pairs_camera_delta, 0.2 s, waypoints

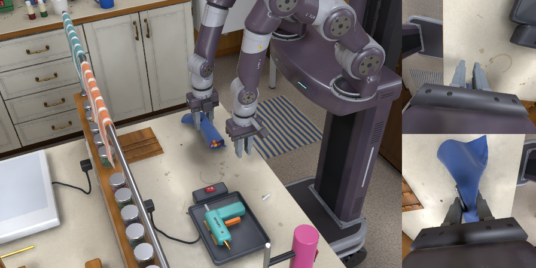R 9 -36 1481, 4 76 64, 93 -27 27, 35. L 128 52 1346, 5 76 65, -93 28 -26, 20. Base. Camera 1780, -4 -76 -64

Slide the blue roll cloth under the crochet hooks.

R: position x=-5 y=+8 z=+7 rotation rx=+0.0 ry=-0.1 rz=-0.4 grip=-7 | L: position x=+0 y=+0 z=+1 rotation rx=-0.4 ry=-0.5 rz=+0.6 | base forward=+0 left=+0 turn_left=+0.0
